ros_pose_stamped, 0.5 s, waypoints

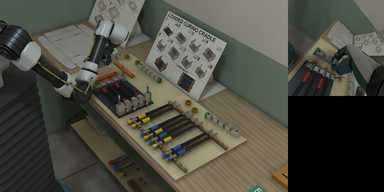R 493 -228 144, 2 3 -100, 42 91 4, 15, tips 15 32 124, 23 61 125, 6 61 125, -10 43 56, -22 42 51. Base. Camera -828 -1203 1138, 70 41 -59, 50 -87 0
pose: {position: {x: 0.4929, y: -0.2281, z: 0.1435}, orientation: {x: 0.213, y: 0.977, z: 0.017, w: 0.008}}
gripper: {position: 0.0146}
thumb: {thumb_x: 0.0151, thumb_y: 0.0316, thumb_z: 0.1240}
index: {index_x: 0.0233, index_y: 0.0611, index_z: 0.1251}
middle: {middle_x: 0.0059, middle_y: 0.0611, middle_z: 0.1247}
ring: {ring_x: -0.0103, ring_y: 0.0426, ring_z: 0.0555}
little: {little_x: -0.0222, little_y: 0.0421, little_z: 0.0506}
base: {forward: 0.0000, left: 0.0000, turn_left: 0.000}

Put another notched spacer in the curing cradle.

pose: {position: {x: 0.4803, y: -0.2478, z: 0.1438}, orientation: {x: 0.213, y: 0.977, z: 0.020, w: 0.005}}
gripper: {position: 0.0000}
thumb: {thumb_x: 0.0171, thumb_y: 0.0524, thumb_z: 0.1163}
index: {index_x: 0.0220, index_y: 0.0507, index_z: 0.1222}
middle: {middle_x: 0.0053, middle_y: 0.0520, middle_z: 0.1209}
ring: {ring_x: -0.0106, ring_y: 0.0420, ring_z: 0.0559}
little: {little_x: -0.0217, little_y: 0.0421, little_z: 0.0505}
base: {forward: 0.0001, left: 0.0002, turn_left: 0.000}
